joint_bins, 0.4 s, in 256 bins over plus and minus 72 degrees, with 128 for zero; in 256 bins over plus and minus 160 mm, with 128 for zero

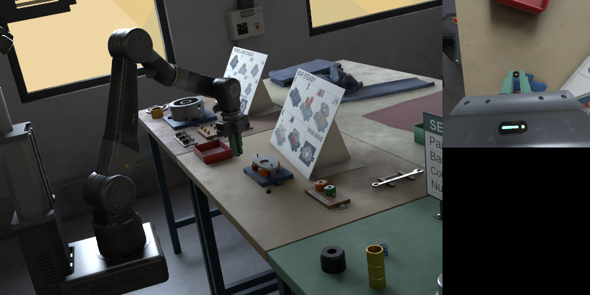R joints -31 32 86 0 62 -82, 505 197 65, 0 0 -100, 91 41 0, 12. Torso joints 411. Base. Camera 116 -1507 697, 18 93 -33, 95 -25 -17

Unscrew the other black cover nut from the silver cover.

127 134 133 128 117 134 0 128 128 128 128
